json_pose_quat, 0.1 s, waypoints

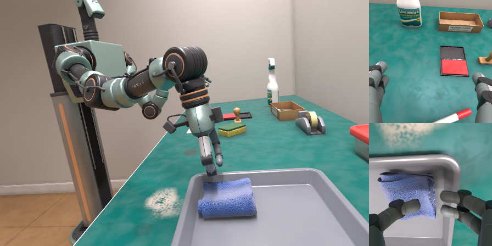R 604 -608 59, 16 -6 -99, 0 100 -6, 27, tips 0 -23 129, 12 21 130, -12 21 131. L 541 238 182, 74 0 -67, 0 -100 0, 126, tips 0 75 145, 12 -74 147, -12 -74 147. Camera 647 -1089 282, -19 96 -22, 98 16 -13
{"right": {"position": [0.604, -0.608, 0.059], "rotation": [0.079, 0.000, 0.996, -0.029], "gripper": 0.027, "thumb": [0.000, -0.023, 0.129], "index": [0.012, 0.021, 0.130], "middle": [-0.012, 0.021, 0.131]}, "left": {"position": [0.541, 0.238, 0.182], "rotation": [0.002, -0.914, 0.000, -0.405], "gripper": 0.126, "thumb": [0.000, 0.075, 0.145], "index": [0.012, -0.074, 0.147], "middle": [-0.012, -0.074, 0.147]}}

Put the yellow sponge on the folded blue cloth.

{"right": {"position": [0.603, -0.614, 0.075], "rotation": [0.079, 0.004, 0.996, -0.042], "gripper": 0.028, "thumb": [0.000, -0.023, 0.130], "index": [0.012, 0.022, 0.131]}, "left": {"rotation": [0.002, -0.916, 0.000, -0.402]}}
